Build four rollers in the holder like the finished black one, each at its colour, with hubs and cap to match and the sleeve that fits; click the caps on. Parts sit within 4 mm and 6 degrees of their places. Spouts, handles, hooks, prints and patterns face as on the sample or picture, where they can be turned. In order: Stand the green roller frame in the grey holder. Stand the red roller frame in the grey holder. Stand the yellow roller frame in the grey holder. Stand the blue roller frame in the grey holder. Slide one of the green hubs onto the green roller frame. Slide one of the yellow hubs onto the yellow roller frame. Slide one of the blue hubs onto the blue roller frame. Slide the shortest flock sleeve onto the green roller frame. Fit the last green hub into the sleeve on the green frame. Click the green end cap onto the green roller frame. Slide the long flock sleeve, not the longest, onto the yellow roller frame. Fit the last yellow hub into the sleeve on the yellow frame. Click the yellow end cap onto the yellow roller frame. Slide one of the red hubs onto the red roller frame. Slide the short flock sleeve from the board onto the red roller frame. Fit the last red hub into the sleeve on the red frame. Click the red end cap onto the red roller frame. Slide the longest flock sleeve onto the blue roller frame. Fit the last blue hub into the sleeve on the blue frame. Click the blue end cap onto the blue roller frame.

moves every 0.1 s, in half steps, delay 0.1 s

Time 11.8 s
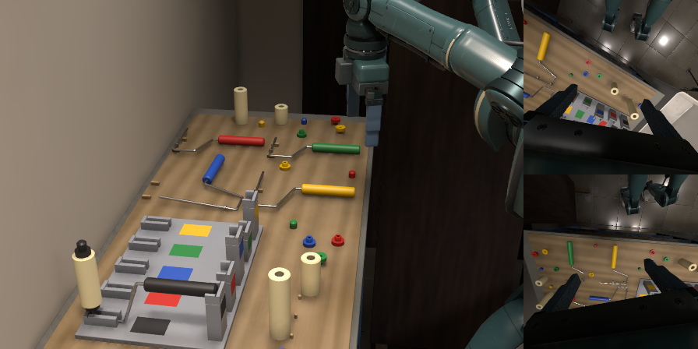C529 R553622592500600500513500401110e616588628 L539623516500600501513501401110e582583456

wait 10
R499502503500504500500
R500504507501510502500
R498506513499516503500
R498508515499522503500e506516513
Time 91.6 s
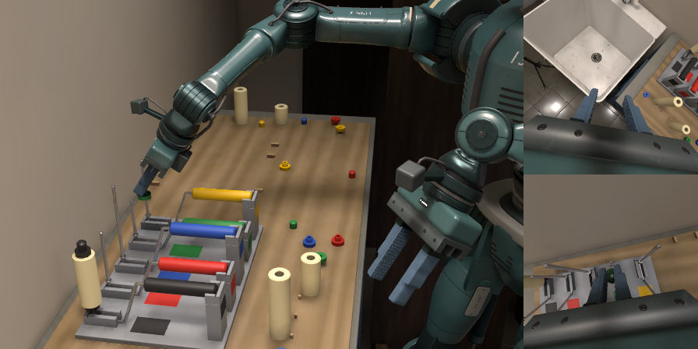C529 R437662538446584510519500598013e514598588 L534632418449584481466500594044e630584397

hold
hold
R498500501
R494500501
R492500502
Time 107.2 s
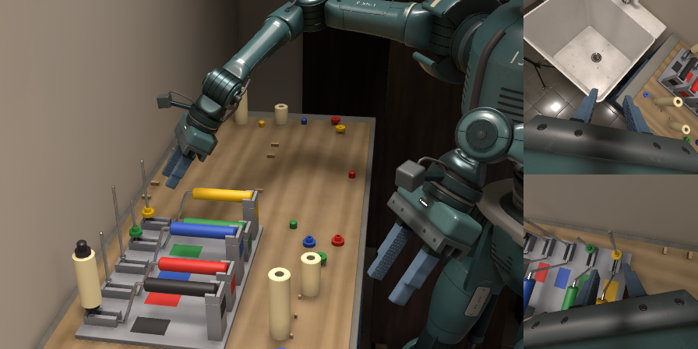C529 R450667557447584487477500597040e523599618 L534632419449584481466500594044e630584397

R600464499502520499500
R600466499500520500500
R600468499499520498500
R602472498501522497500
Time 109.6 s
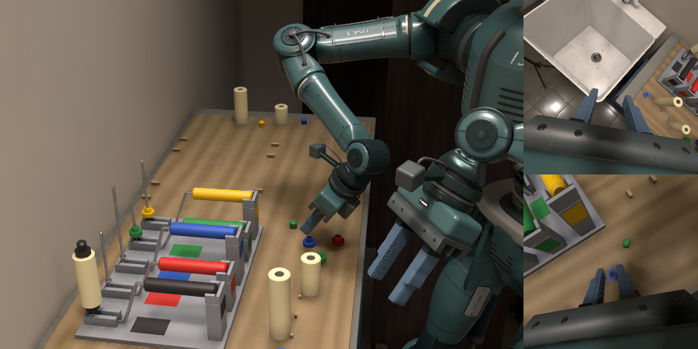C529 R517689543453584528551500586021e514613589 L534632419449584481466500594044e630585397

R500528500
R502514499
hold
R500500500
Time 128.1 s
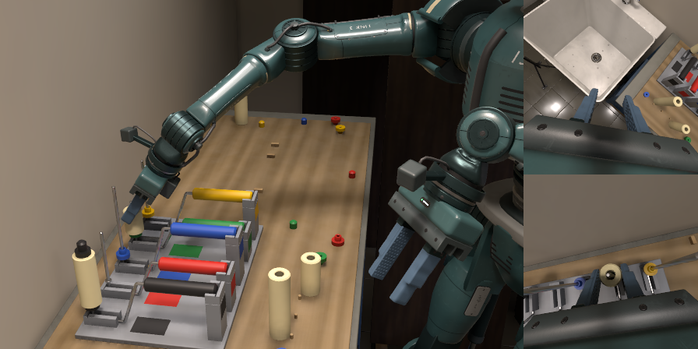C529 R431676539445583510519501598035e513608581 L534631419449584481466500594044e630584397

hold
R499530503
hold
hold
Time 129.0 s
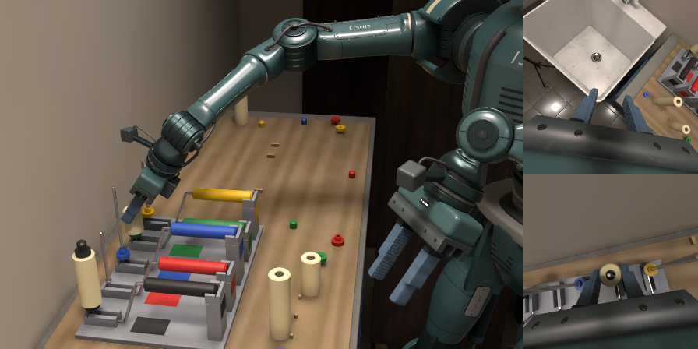C529 R430676539445583510519500598035e513607581 L534632418449584481466500594044e630584397

hold
hold
R500496500
R500482500
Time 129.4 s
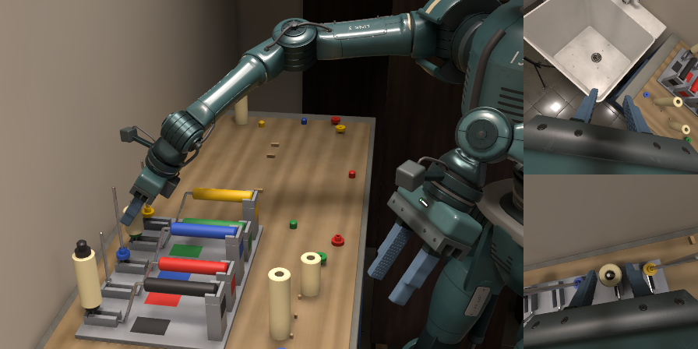C529 R431676539446584510519500598050e513607581 L534632418449584481466500594044e630584397

R500464500
R500450500
R504448500500500500496
R521460496e503464520
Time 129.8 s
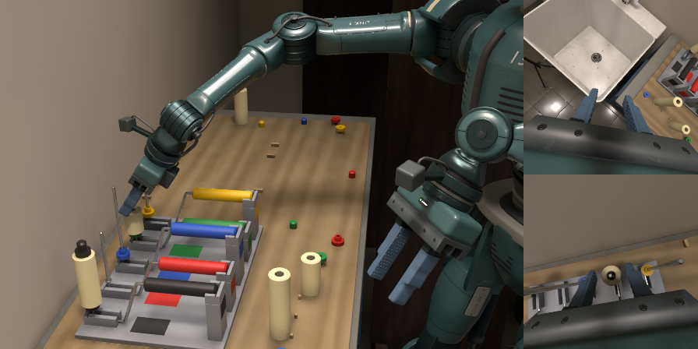C529 R431669539446584510519500598050e513604583 L534632419449584481466500594044e630584397

R542478496
R568486492
R586486487
R597488485
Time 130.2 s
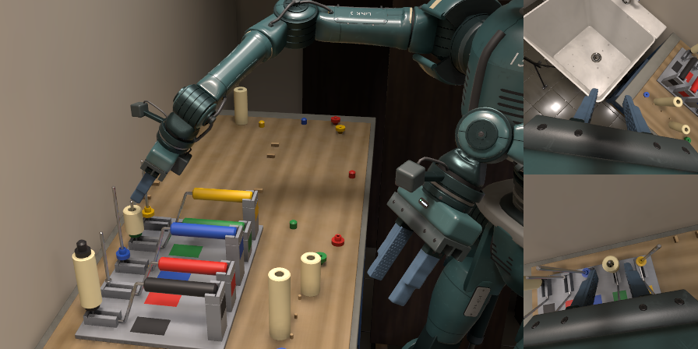C529 R439663538446584510519500598046e514597589 L534632418449584481466500594044e630585397

R599490486
R599496486
R601502485
R601510485
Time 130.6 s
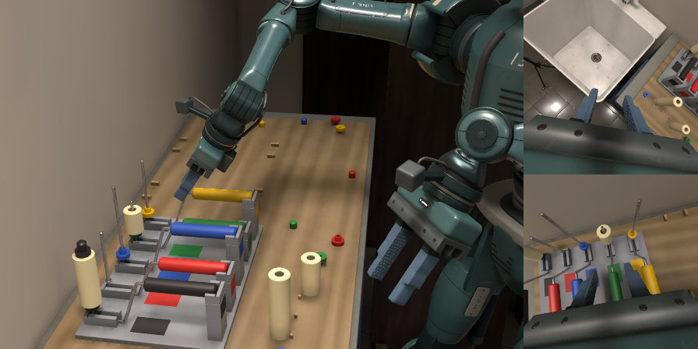C529 R461661535446583510519500598046e515593596 L534632418449584481466500594044e630585397

R601518485e499498494
R599526486e496500490
R597530485500500500500e495508480
R595534487e493518474
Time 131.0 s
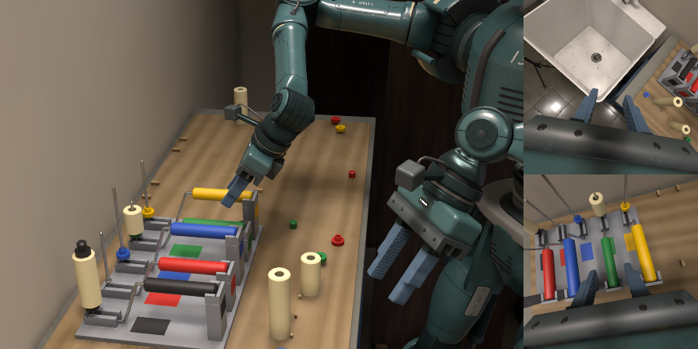C529 R482664531446583510519500598046e515592596 L534632418449584481466500594044e630584397

R592536486e493520462
R592540486
R593544488
R589544488
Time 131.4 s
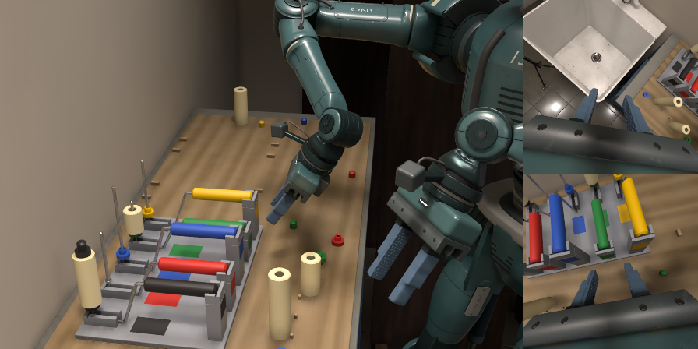C529 R502672528445583510519500598046e514596588 L534632419449584481466500594044e630584397

R582542488
R565534491e501532452
R544524494e502522466
R521512496e501510483
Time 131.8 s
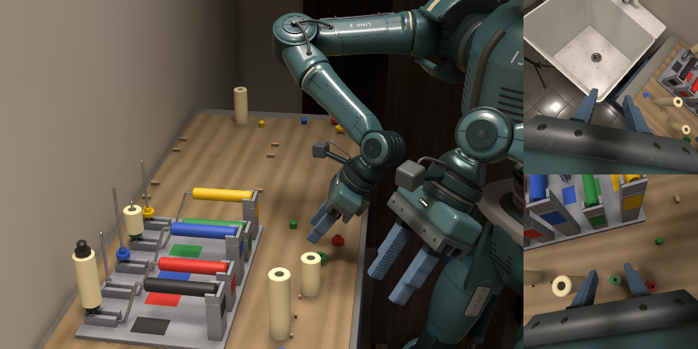C529 R519681526445583510519500598046e513605578 L534632418449584481466500594044e630584397

hold
hold
hold
R496514500
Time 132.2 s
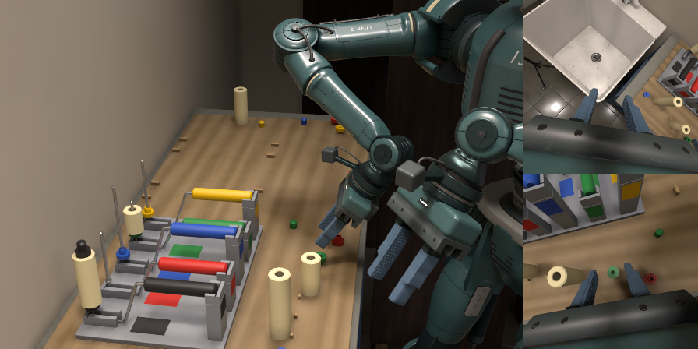C529 R522682525446583510519500598046e513606575 L534632419449584481466500594044e630584397

R491530501
R492540502
R494540501
R496534500
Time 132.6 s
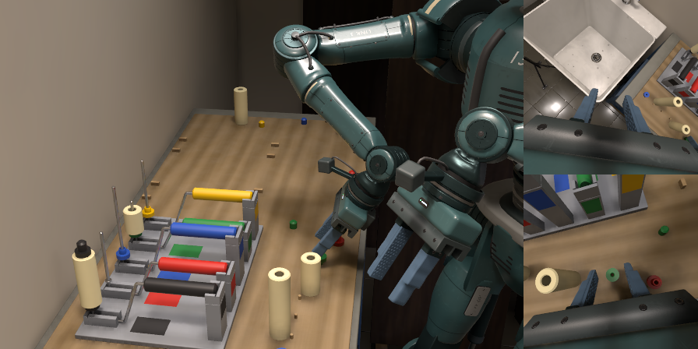C529 R521689526446583511519500598046e514609575 L534632419449584481466500594044e630584397

R497526499
R500516500
hold
hold
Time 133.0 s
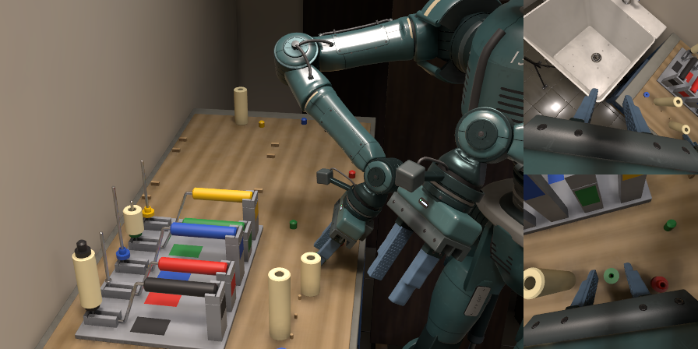C529 R520694526446583510519500598046e514613575 L534632418449584481466500594044e630584397

R500498500499500498460
R500498500499500498460
R500500500500500500460
R500500500500500500465
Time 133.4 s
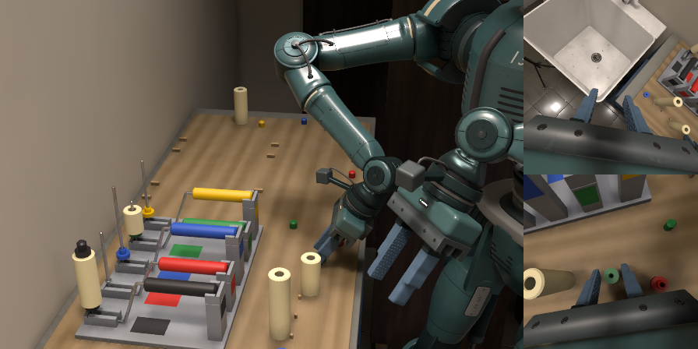C529 R520693526446584510519500598031e514613576 L534632419449584481466500594044e630584397

hold
hold
R500498500
R500484500
R497470499e498478501
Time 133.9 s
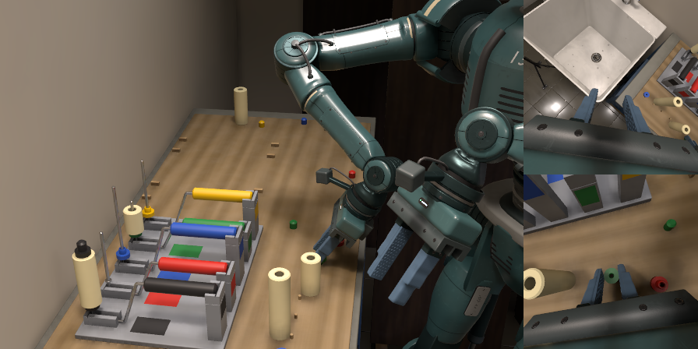C529 R520693526446584510519500598025e514613576 L534632419449584481466500594044e630584397

R489462502e498472508
R478460502e498468515
R455456507e497458533
R434450510
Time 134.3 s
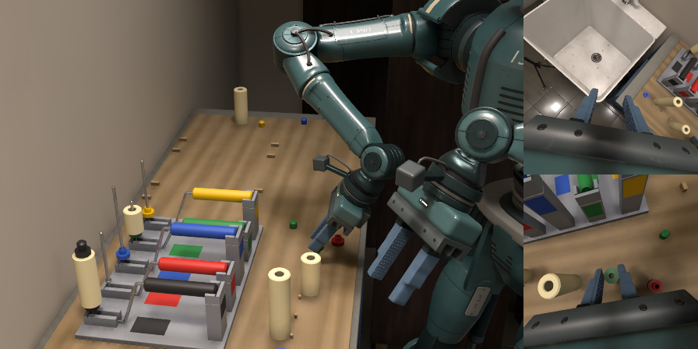C529 R518686526446584510519500598025e513607578 L534632418449584481466500594044e630584397

R420444511
R417442511501500502500
R416444512
R416446512e508464540
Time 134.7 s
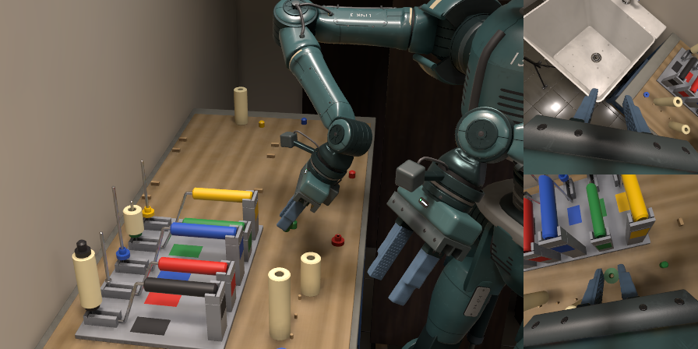C529 R502674528446584510519500598025e514597588 L534632419449584481466500594044e630585397

R412450514e508470533
R410456513e507474524
R405464513
R405472513
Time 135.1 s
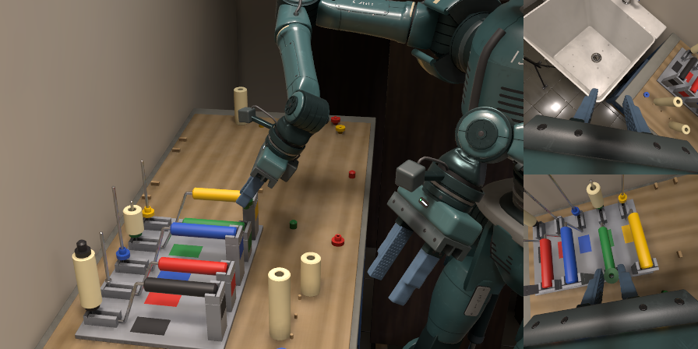C529 R483663531446584510519500598025e515591595 L534632419449584481466500594044e630584397

R402480513
R401488514
R401496514
R401502514
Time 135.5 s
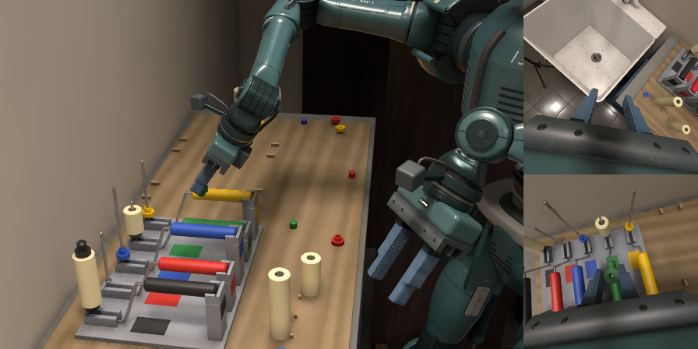C529 R462658534446584510519500598025e516591596 L534632419449584481466500594044e630584397

R407504512
R417506511
R439512507
R461518505
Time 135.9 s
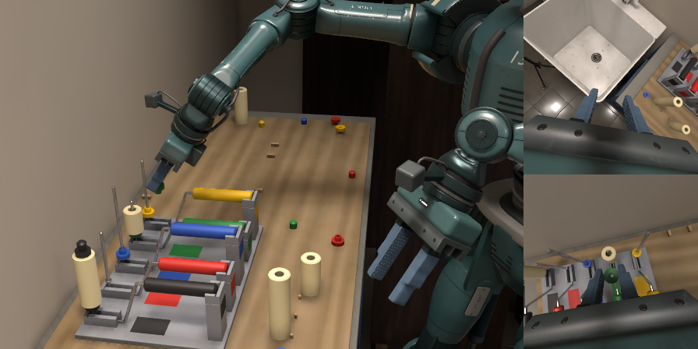C529 R442659538446584510519500598025e514595591 L534632419449584481466500594044e630584397

R482514502
hold
hold
hold
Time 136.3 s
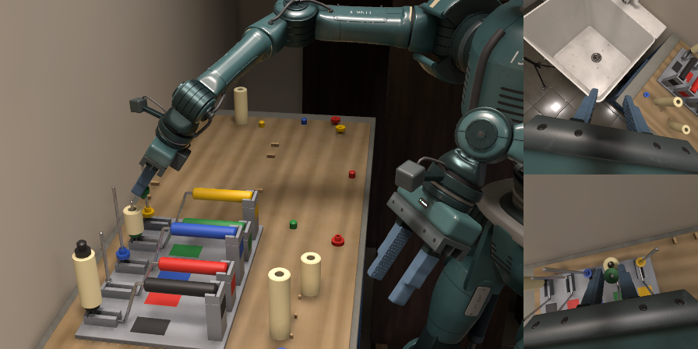C529 R437661538446584510519500598025e514597588 L534632419449584481466500594044e630584397

R498500501
R496502500
R491502501
R488502500
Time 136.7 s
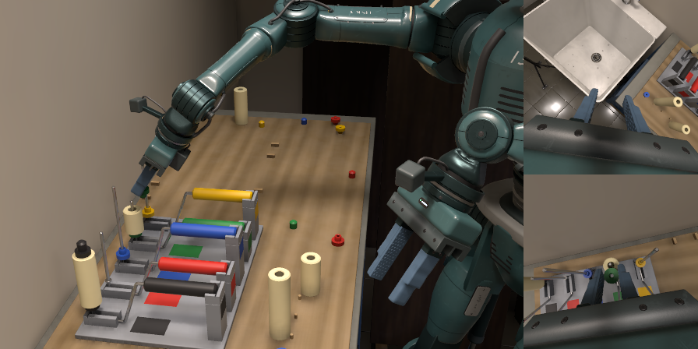C529 R436661539446583510519500598025e514598588 L534632419449584481466500594044e630584397

R488500500
R491500501
R491502501
R489502502
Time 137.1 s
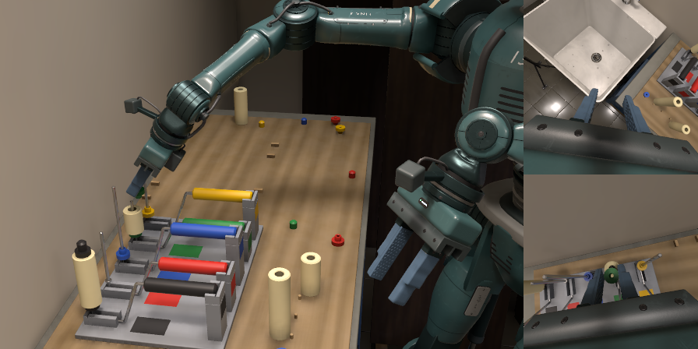C529 R434661539446584510519500598025e513598586 L534632418449584481466500594044e630584397

R488502500
R488502500
R491504501
R491506501
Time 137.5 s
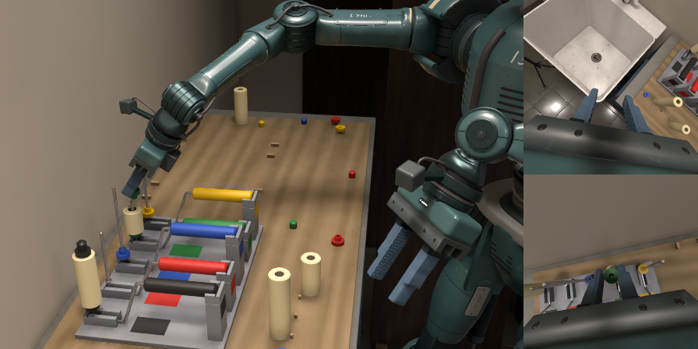C529 R432662539446584510519500598025e513599585 L534632419449584481466500594044e630584397

R494508501
R498508501
R500510500
R500512500
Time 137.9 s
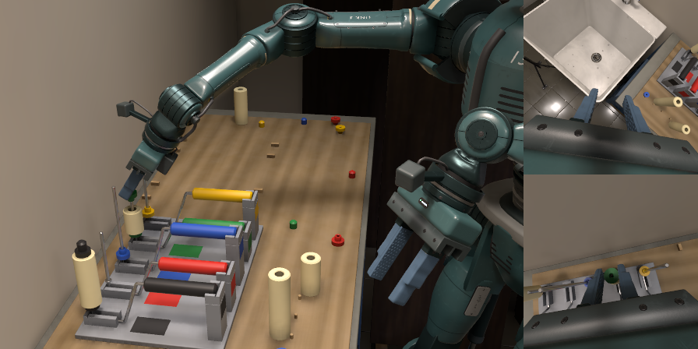C529 R431663539446583510519500598025e513601584 L534632418449584481466500594044e630584397

R500512500
R500510500
R500510500
R500512500
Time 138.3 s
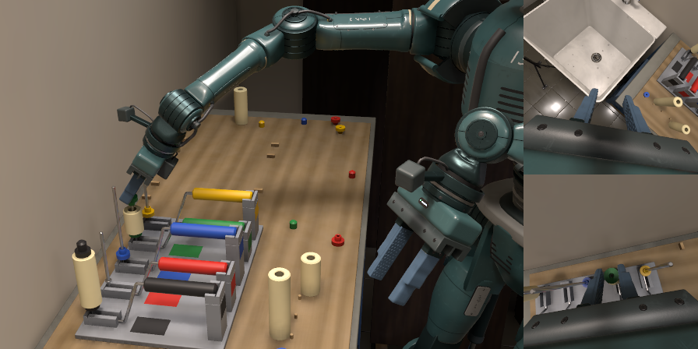C529 R430666539446583510519500598025e513602583 L534632418449584481466500594044e630584397

R500512500e500498496
R500510500
R500508500
R500512500
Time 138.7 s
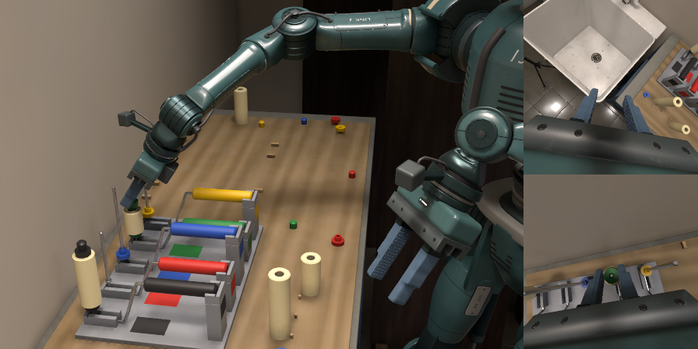C529 R430668539446583510519500598025e513602582 L534632419449584481466500594044e630584397

R500512500
R500514500499500498500
R500518500
R500520500
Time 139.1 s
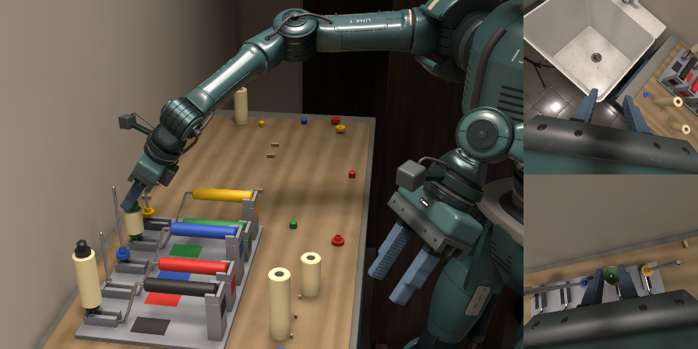C529 R430669539446583510519501598025e513603582 L534632419449584481466500594044e630584397

R500522500
R500520500
R501524502
hold
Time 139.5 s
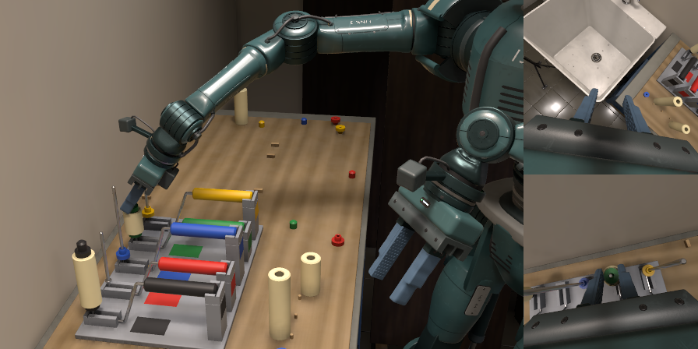C529 R430671539445583510519501598025e513604582 L534632419449584481466500594044e630584397

R497504499500500500500
R498504501501500497500
R499504503
hold
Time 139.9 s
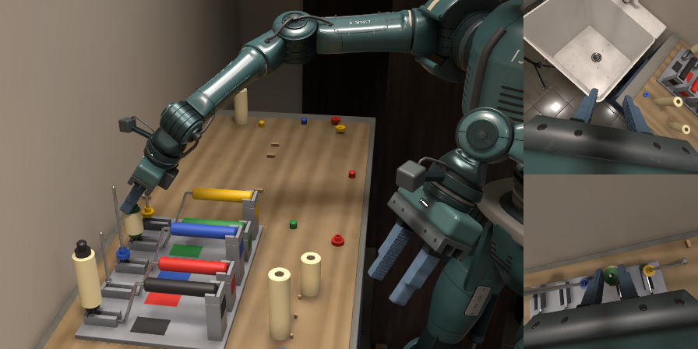C529 R430671539445583510519501598025e513604581 L534632419449584481466500594044e630584397

hold
hold
R499504503500500500514
R501504502
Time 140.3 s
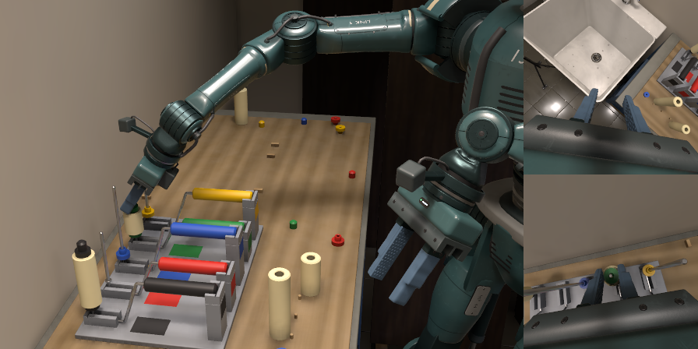C529 R430671539446583510519501598025e513604582 L534632418449584481466500594044e630584397

hold
R500500500501500497500
hold
R500486500
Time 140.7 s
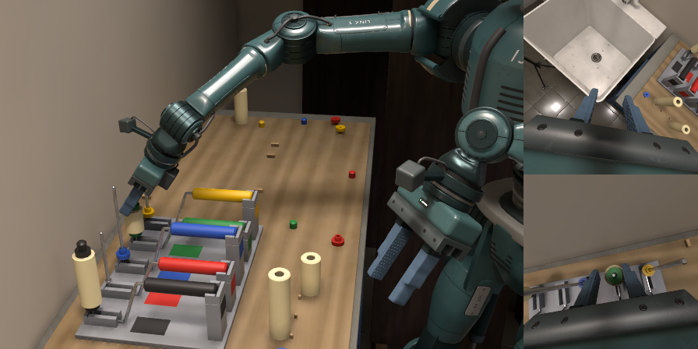C529 R430671539446584510518501598039e513604582 L534632418449584481466500594044e630584397

R500468500
R504458502501502502500
R511460503
R531474509500506500500
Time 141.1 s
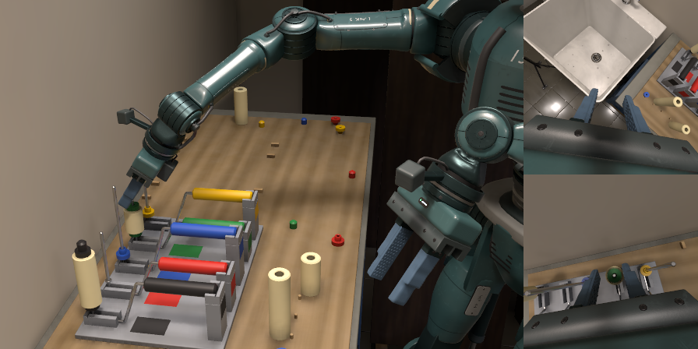C529 R431666539446584510519500598039e513601583 L534632419449584481466500594044e630584397

R559490516500510500500
R582502520500514500500
R596504523500518500500
R604506525500520500500e511480549
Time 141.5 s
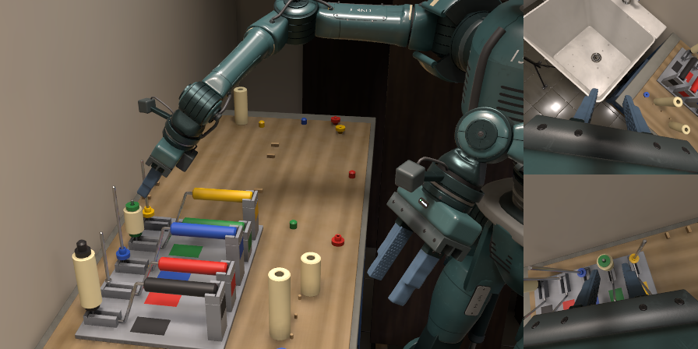C529 R442663542447583514525500597039e514596592 L534632419449584481466500594044e630584397

R608506528500520500500e511482540
R608504528501518497500
R608506528501518497500
R607504526500520500500
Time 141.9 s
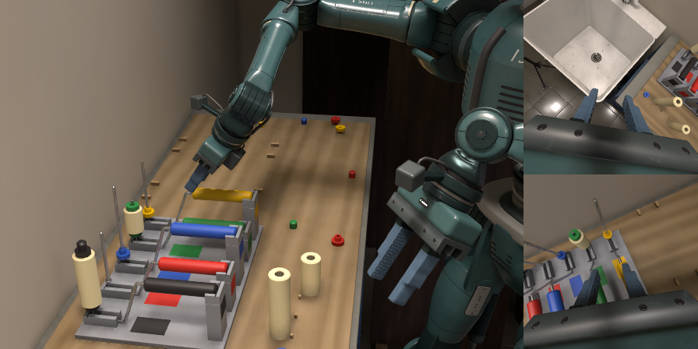C529 R465664547449583521539500592039e517593602 L534632418449584481466500594044e630584397

R609506525502520499500e506496517
R607506526501520497500e505496511
R607506526501520497500
R603516523501520497500
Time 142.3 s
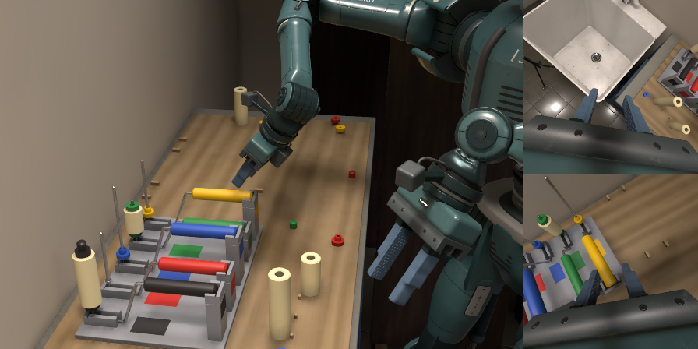C529 R488665553452583528551500586039e518592607 L534632418449584481466500594044e630584397

R593528523502518499500
R574550518502516499500
R549570512501514497500e490538476
R526572505499510498500
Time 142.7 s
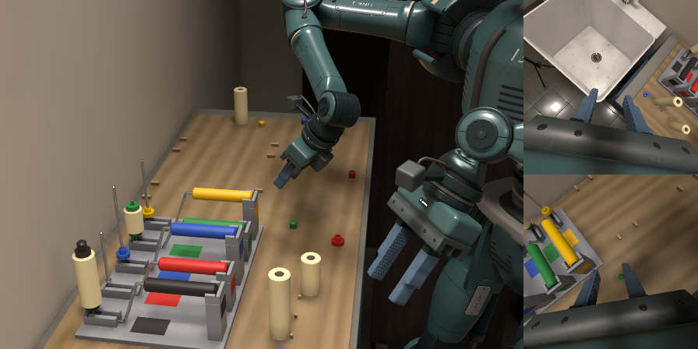C529 R508671557457583534562500579039e518597606 L534632419449584481466500594044e630584397

R511560503
R503536501500502500500
hold
hold
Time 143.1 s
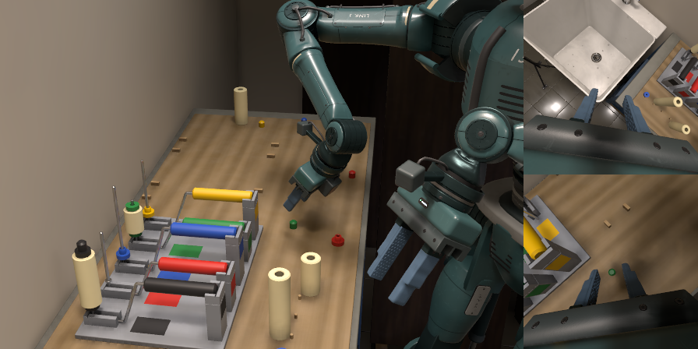C529 R512683558459584536566500575039e516604602 L534632419449584481466500594044e630584397

R500500500
hold
R498504501
R494518501
R490532504
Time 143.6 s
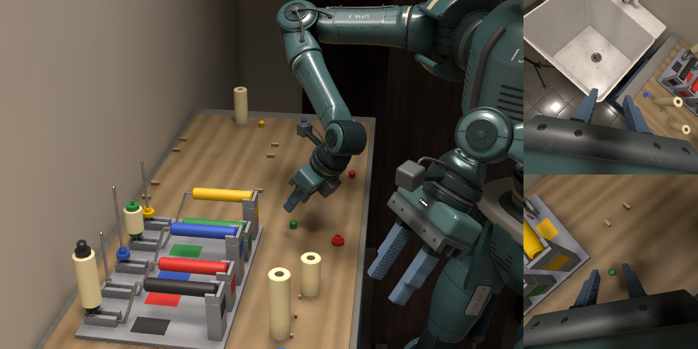C529 R511684558459584536566500575039e516604602 L534632419449584481466500594044e630584397

R491538505e503530505
R493538504e505536509
R497534502
R498526501498498501500
